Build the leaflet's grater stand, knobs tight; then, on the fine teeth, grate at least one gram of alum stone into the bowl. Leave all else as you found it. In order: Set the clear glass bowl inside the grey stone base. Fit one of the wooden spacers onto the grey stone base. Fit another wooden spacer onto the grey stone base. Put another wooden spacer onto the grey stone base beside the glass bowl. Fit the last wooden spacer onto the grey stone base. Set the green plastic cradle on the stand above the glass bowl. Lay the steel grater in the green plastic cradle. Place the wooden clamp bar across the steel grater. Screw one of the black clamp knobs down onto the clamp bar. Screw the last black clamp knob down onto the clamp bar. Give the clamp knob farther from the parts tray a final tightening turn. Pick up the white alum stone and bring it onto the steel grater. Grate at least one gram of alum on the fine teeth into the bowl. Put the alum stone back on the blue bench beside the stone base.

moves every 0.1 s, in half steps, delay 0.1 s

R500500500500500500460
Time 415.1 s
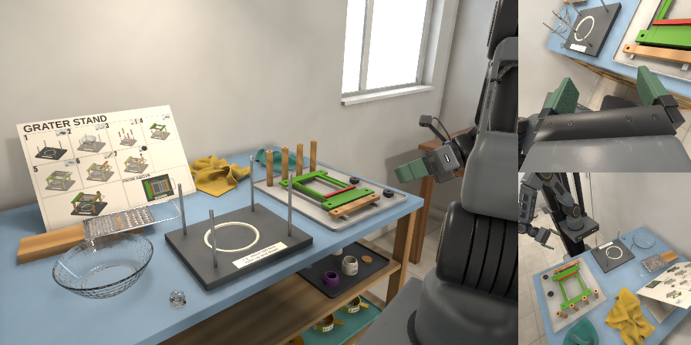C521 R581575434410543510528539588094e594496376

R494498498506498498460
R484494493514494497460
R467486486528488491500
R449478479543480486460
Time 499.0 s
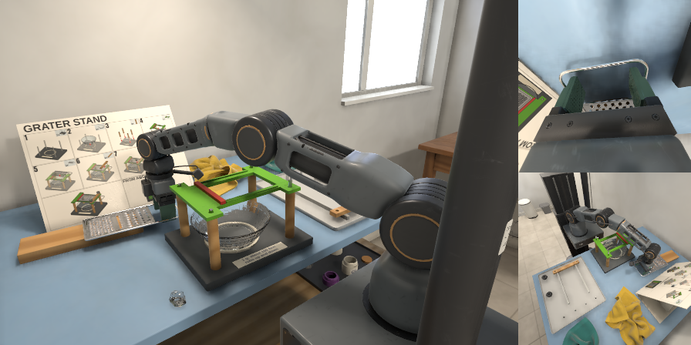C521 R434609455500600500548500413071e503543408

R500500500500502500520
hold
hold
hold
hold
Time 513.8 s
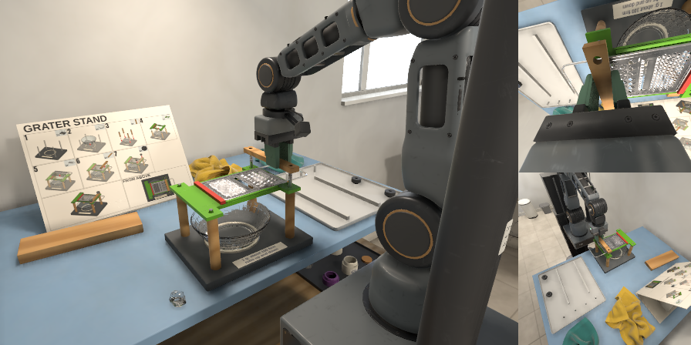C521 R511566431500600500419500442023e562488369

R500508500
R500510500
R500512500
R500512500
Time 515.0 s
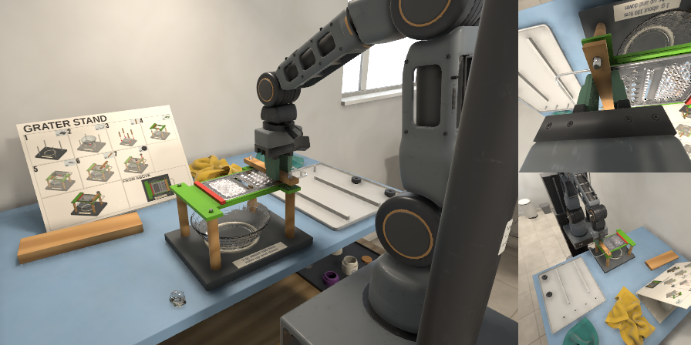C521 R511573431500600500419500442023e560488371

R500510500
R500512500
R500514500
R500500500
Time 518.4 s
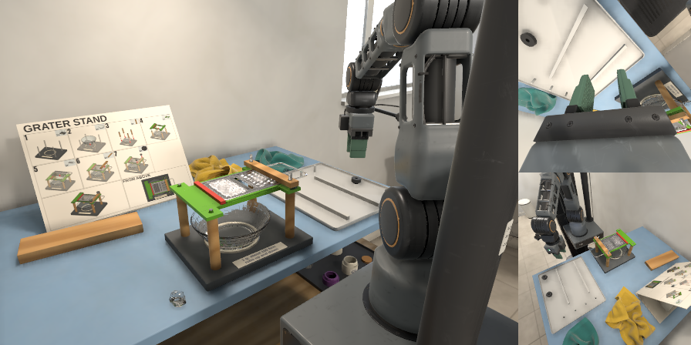C521 R565573464499600499497499400039e565490386

R587570553502452498500
R585572552502452498500
R583572552500452498500
R574568546500458498500
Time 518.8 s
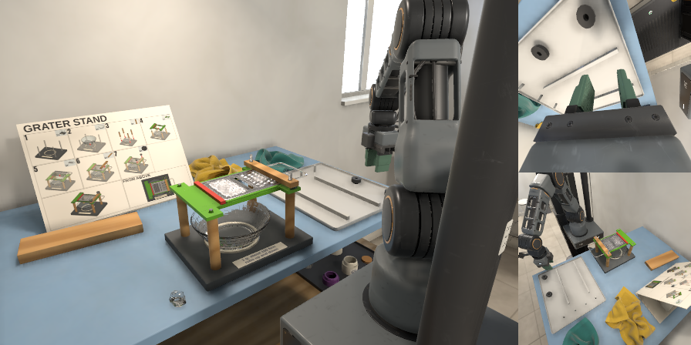C521 R584587476499600500532500405039e571497403

R558560535502468498500
R541548524502478500500
R521532513502486500500
R508518506
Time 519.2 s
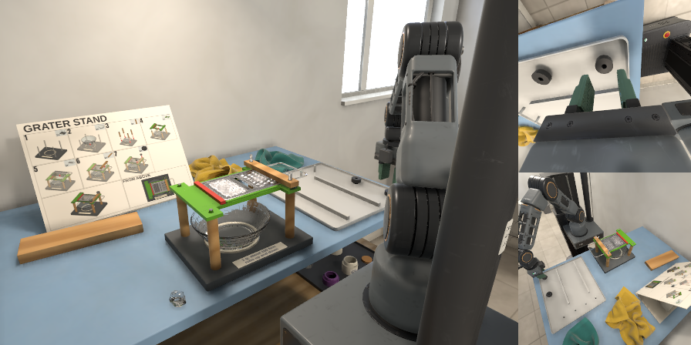C521 R597600483499600500555500417039e578506414

R502508502
hold
hold
hold
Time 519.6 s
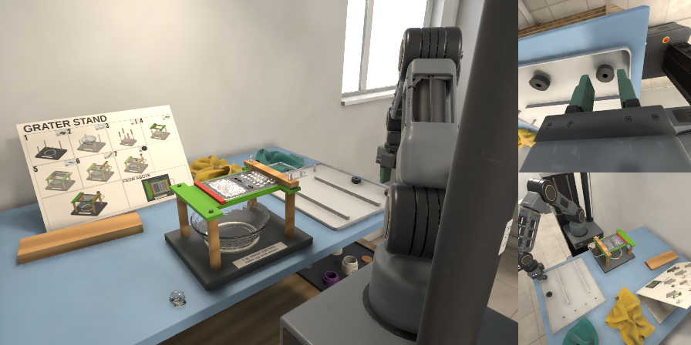C521 R598602484500600500558501418039e579507416

R498508500
R498518498
R496530498
R496534498
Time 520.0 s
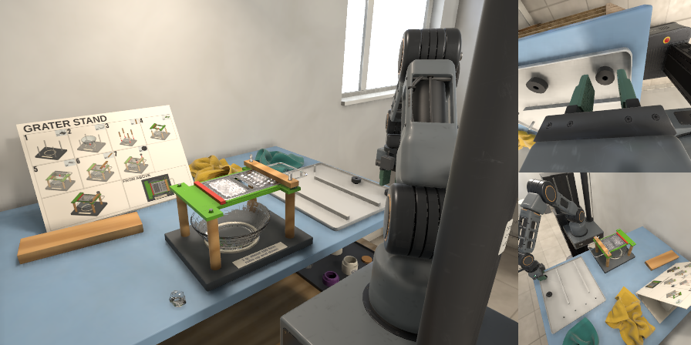C521 R598605484500600500557501418039e579508416

R498528498
R500518498
R500510500
hold
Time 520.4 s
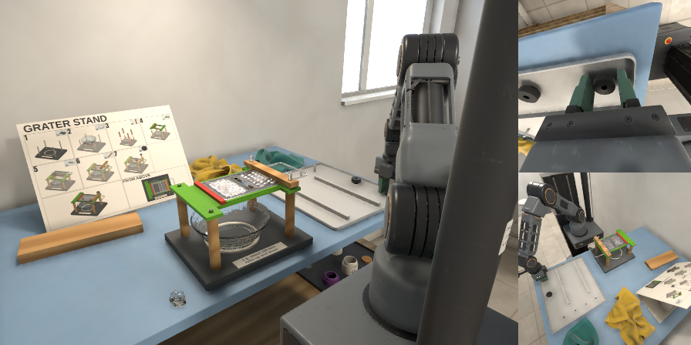C521 R597611484500600500557500418039e580510418

hold
hold
R500498500498500500461
hold
R500500500
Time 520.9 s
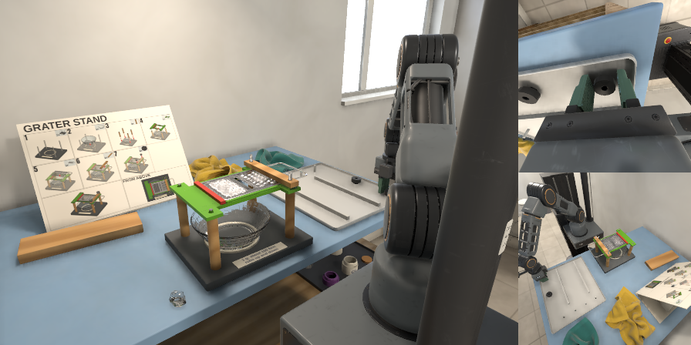C521 R597611484500600500557500418039e580510419

hold
hold
hold
R500496500
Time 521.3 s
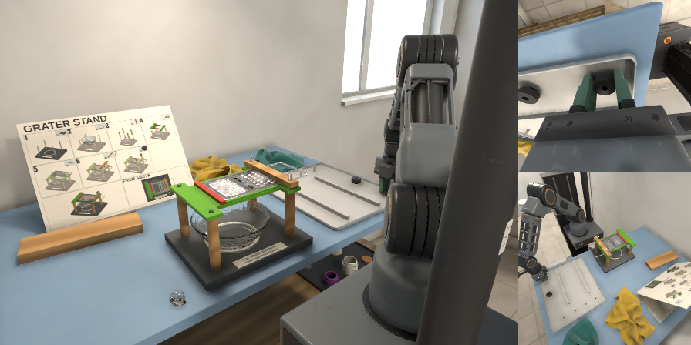C521 R597611484500600500557500418031e580510419

R498486498502498500500
R488472491500494500500
R471460481500486500500
R452450466500478500500
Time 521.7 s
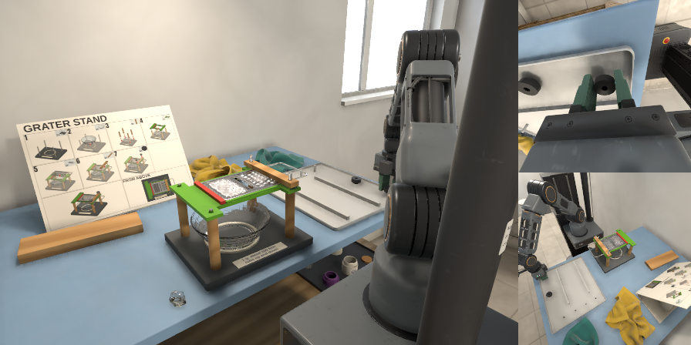C521 R596606482500600500560500420031e579508417

R435444449500468500500
R419442438498460500500
R411444433498458500500
R409448433498456500500
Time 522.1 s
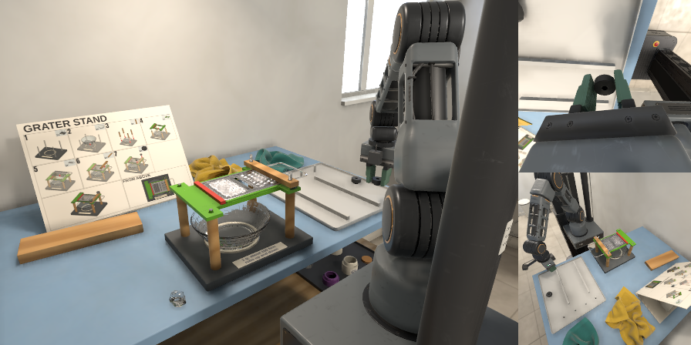C521 R580594471500600500579500438031e571498404

R407448431498454500500
R407446431498454502500
R407446431500456502500
R407446431500456502500
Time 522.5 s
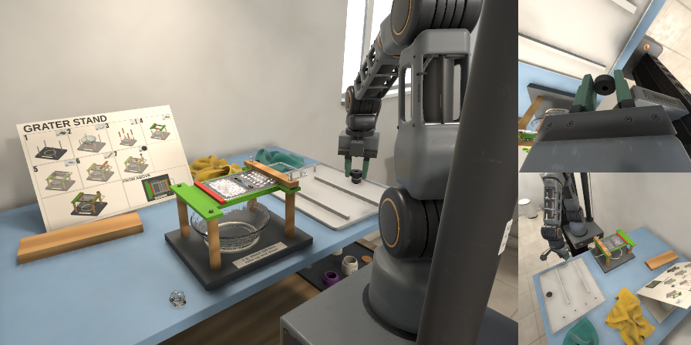C521 R560583456501600500595500468031e564490385

R407446431498456500500
R407446431498454500500
R407446431498454502500
R407448431498456502500
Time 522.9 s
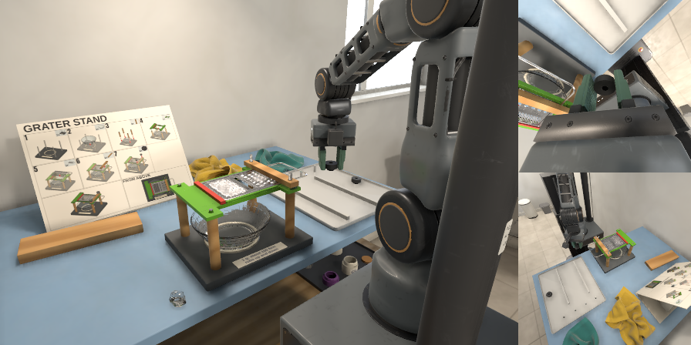C521 R540571440501600501600499502031e564488368

R407450433498456500500
R417458440498460500500
R432470451498468502500
R452484466498478502500
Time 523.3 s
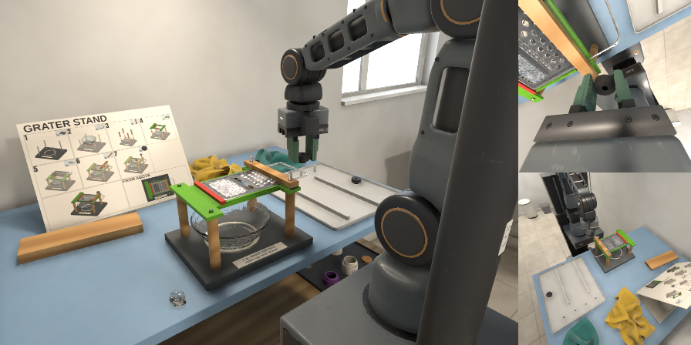C521 R522561426501600500595499533031e568488360

R471496481500486502500
R486502491
R496500498500498500500
hold
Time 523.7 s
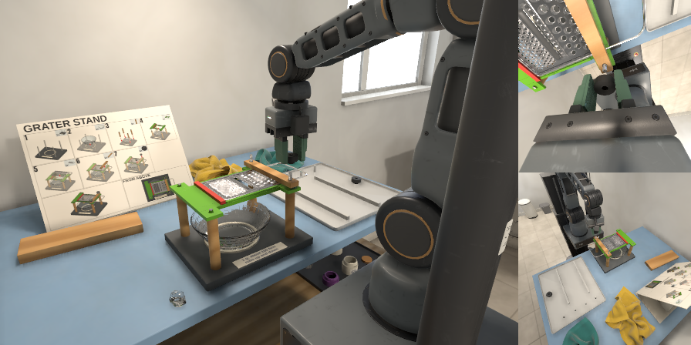C521 R517560422500600500591500541031e570488360

hold
hold
R500510500
R500520500
R500522502
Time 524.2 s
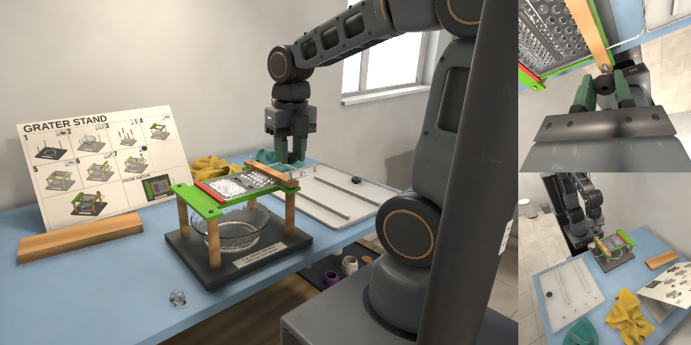C521 R517561422500600500591500541031e569488360

R500518502
R500512500
hold
hold
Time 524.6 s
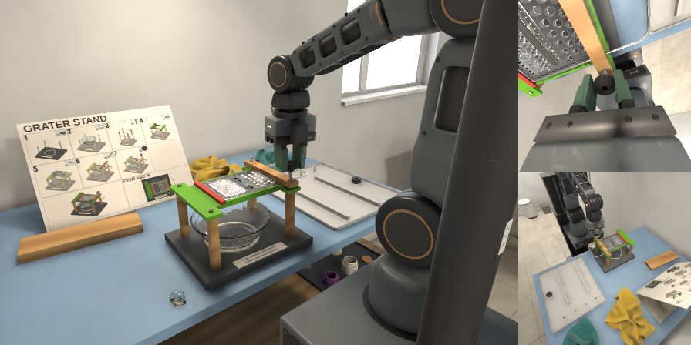C521 R517565422500600500591500541031e568488361

hold
R500500500
R500502500
R500506500
R500508500
R500510500
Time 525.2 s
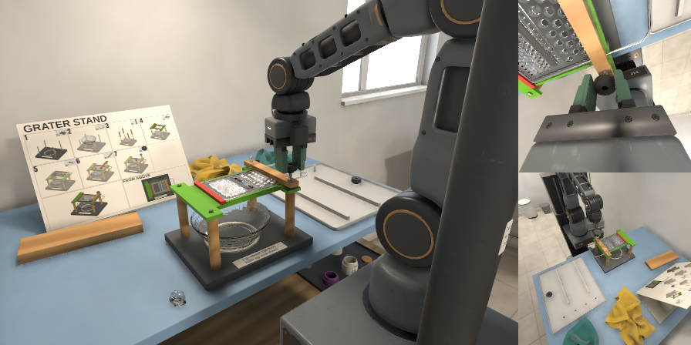C521 R516566422500600500591500541031e568488362

R502512500
R500500500
hold
hold
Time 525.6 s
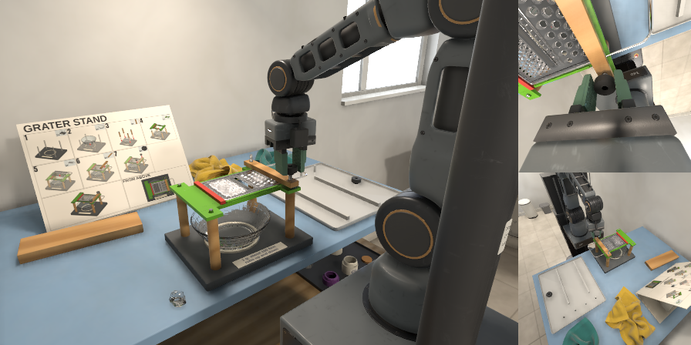C521 R517567422500600500591500541031e568488362

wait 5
R500504500
R500506500
R500512500
R500512500
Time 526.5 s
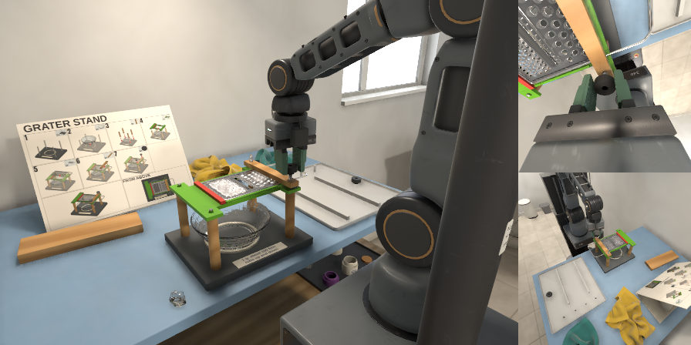C521 R517566422500600500591500541031e568488362

R500512500
R500512500
R500510500
R500510500
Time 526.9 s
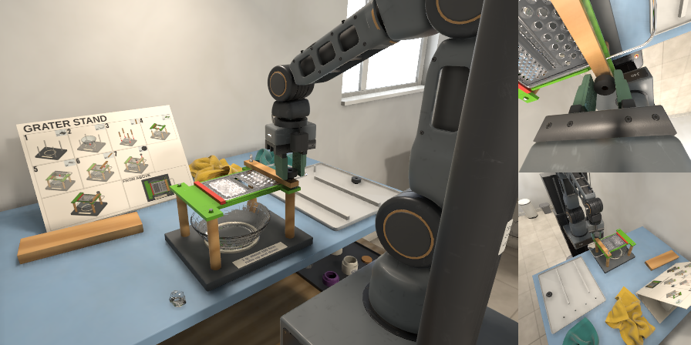C521 R517569422500600500591500541031e567488363

R500514500
R500500500
hold
hold
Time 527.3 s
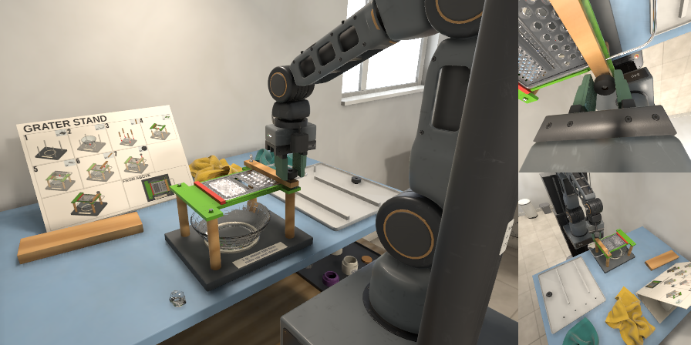C521 R517569422500600500591500541031e567488363

hold
hold
hold
R498500500500548500500
R498500500500598502500
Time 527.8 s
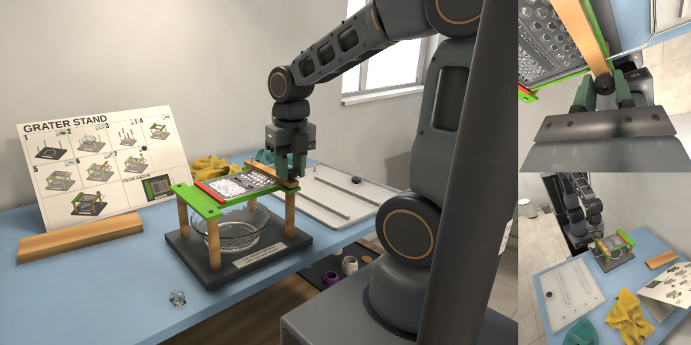C521 R517569422500600500593500536031e567488363

R498500500500614502500
R498500500500618500500
R498500502500618502500
R496500502500618502500
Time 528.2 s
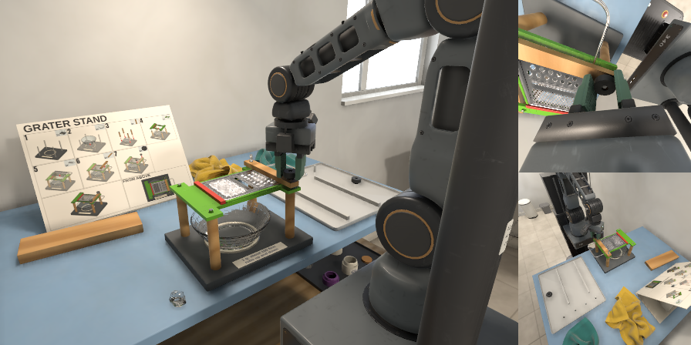C521 R517569422501600500588499453031e567488363

R496500502500616502500
R496500502500616502500
R496500502500616502500
R496500502502616502500
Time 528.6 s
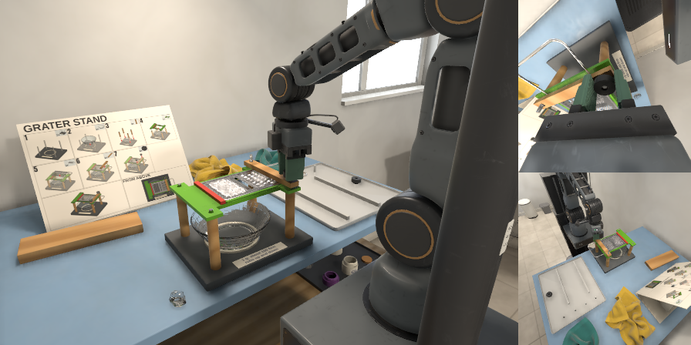C521 R517569422501600499520499402031e567488363

R496500502502618500500
R496500504502618500500
R496500504502616502500
R496500504502616502500
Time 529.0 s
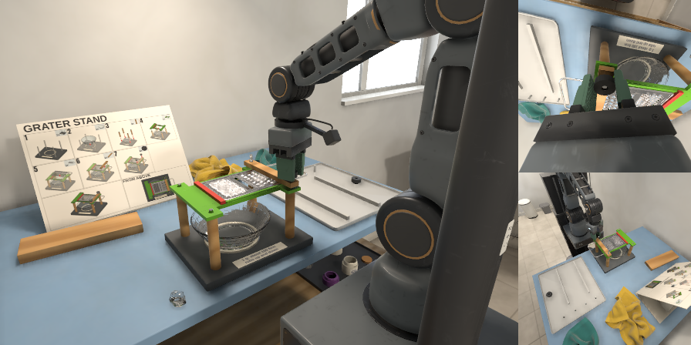C521 R517569422500600499437500422031e567488363

R496502504502618500500
R496502504502618500500
R498502504502618500500
R498502506502616500500
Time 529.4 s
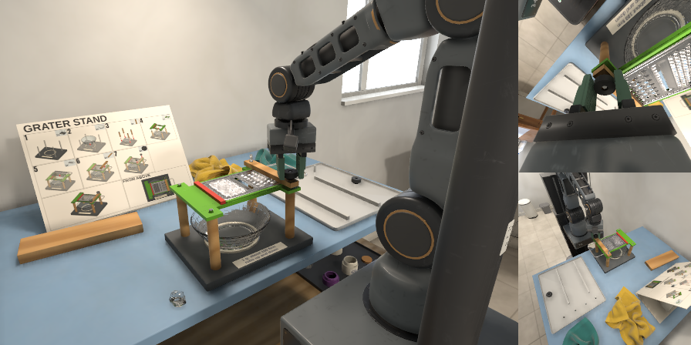C521 R517569422500600499400500500031e567488363

R498502506502618500500
R498502504502618500500
R498502504500618500500
R500502504500616500500
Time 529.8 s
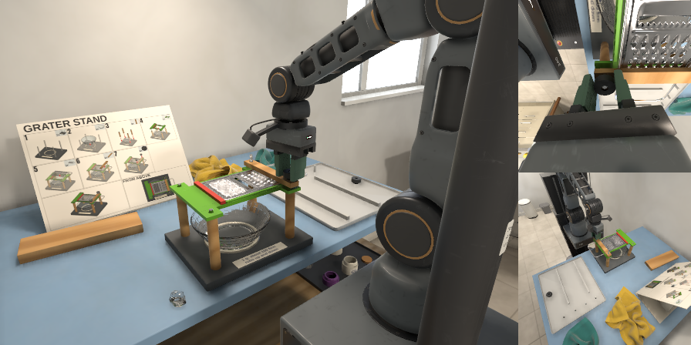C521 R517570422500600500437500578031e567488363

R500502504500618500500
R500502504500618500500
R500502504500616500500
R500502502500608500500
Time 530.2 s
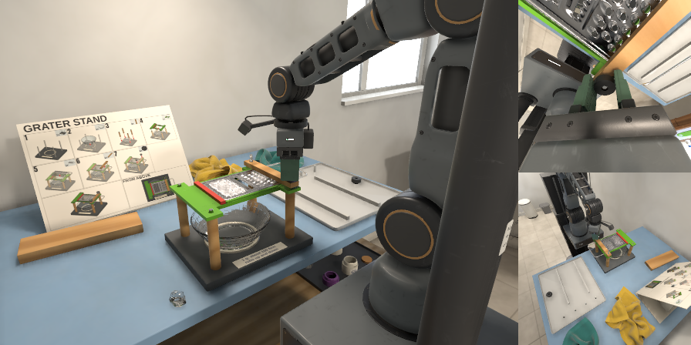C521 R517570422500600500520500598031e567488363

R500502502500568500500
R500500502500524500500
hold
hold
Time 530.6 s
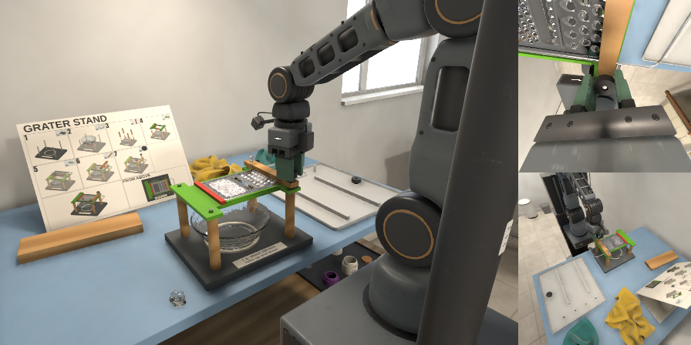C521 R517570422500600500558500581031e567488363

R500500502500500500510
R500500502500500500509
hold
hold
R500500500500490500500
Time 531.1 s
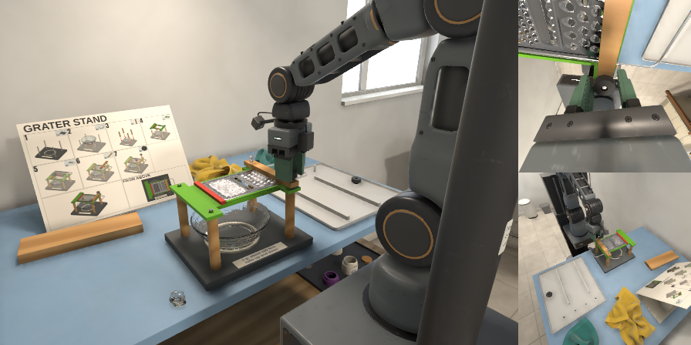C521 R517570422500600500558500581039e567488363

R500500500500450500500
R500500500500408500500
R500500500500388500500
R500500500500382500500
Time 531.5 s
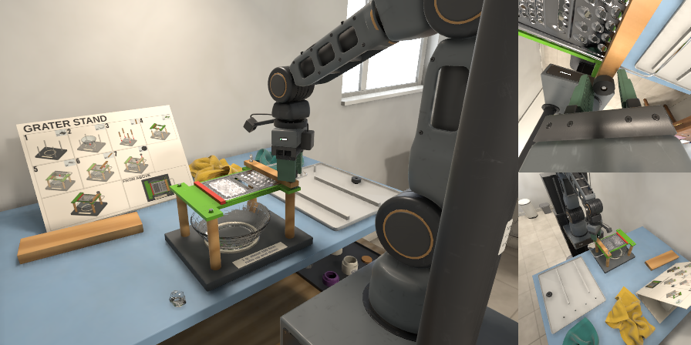C521 R517570422500600500526500597040e567488363

R500500500500384500500
R500500500500384500500
R500500500500382500500
R500500500500384500500
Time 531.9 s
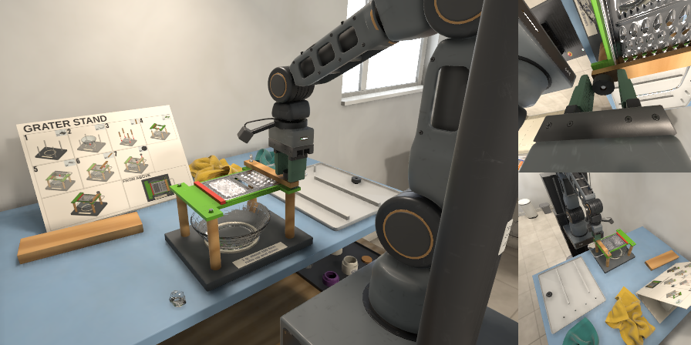C521 R517570422500600500441500581040e567488363

R500500500500384500500
R500500500500384500500
R500500500500384500500
R500500500500382500500
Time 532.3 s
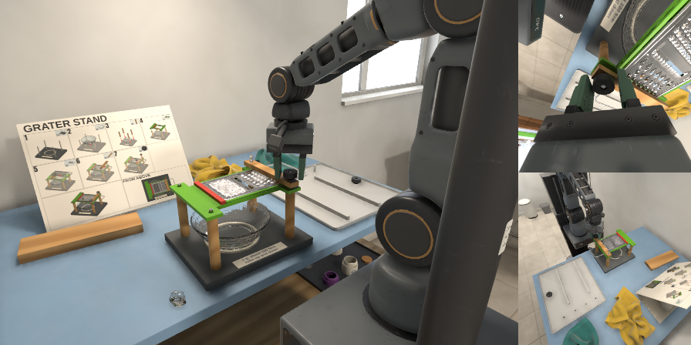C521 R516570422500600500400500506040e567488363

R500500500500384500500
R500500500500384500500
R500500500502384500500
R500500500502384500500
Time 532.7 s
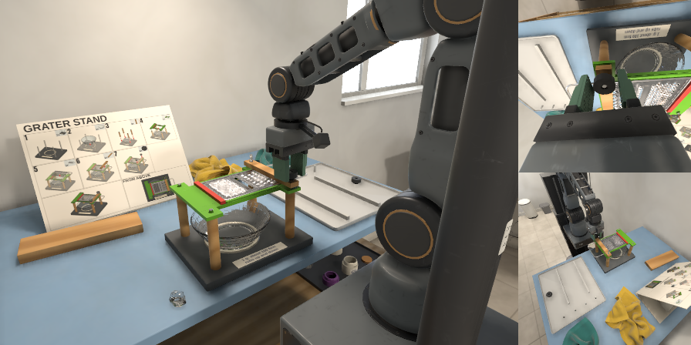C521 R516570422500600499433499426040e567488363

R500500500500384498500
R500500500500384498500
R500500500500384500500
R500500500500386500500
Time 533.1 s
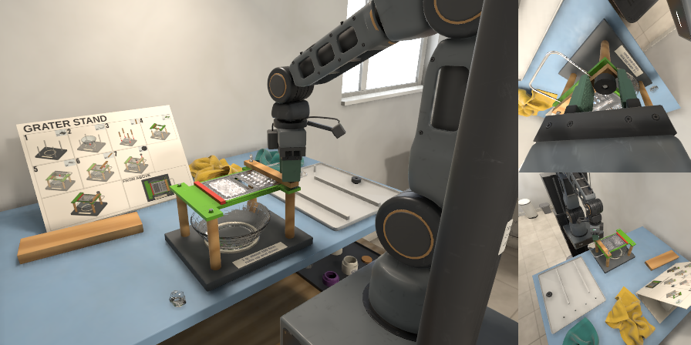C521 R516570422500600500515500401040e567488363

R500500502500386500500
R500500502500384500500
R500500500500382500500
R500500500500384500500
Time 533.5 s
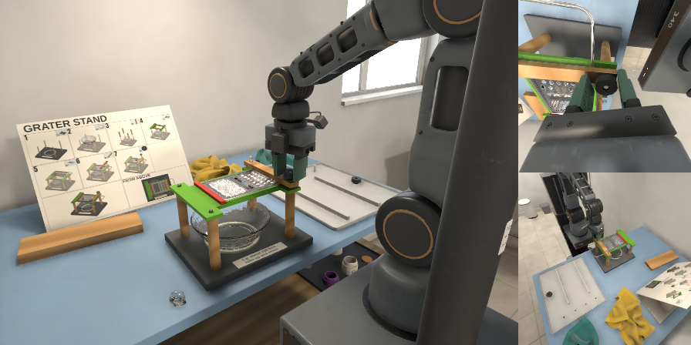C521 R516570423500600500586500449040e567488363

R500500500500384500500
R500500500500392500500
R500500500500432500500
R500500500500476500500
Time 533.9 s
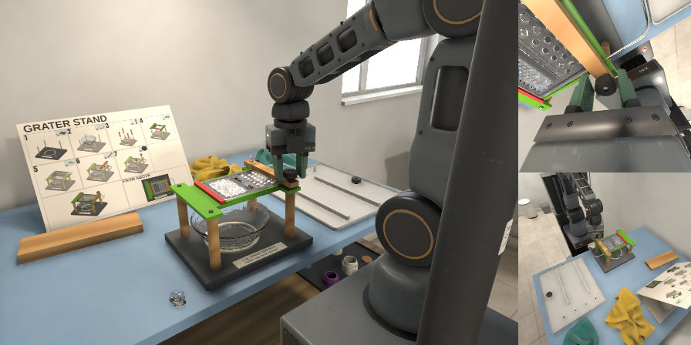C521 R516570423500600500597500522040e567488363

hold
hold
R500500500500502500460
hold
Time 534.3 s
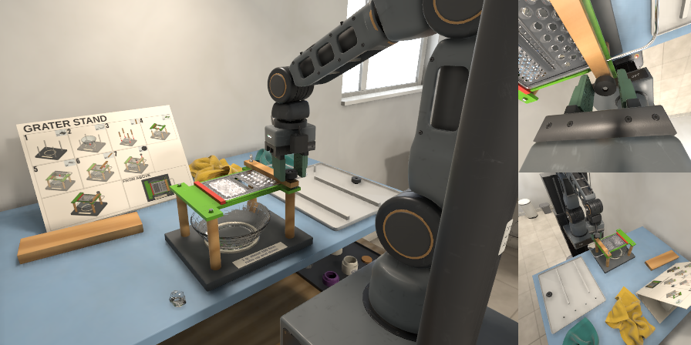C521 R516570422500600500591500542040e567488363

hold
hold
hold
hold
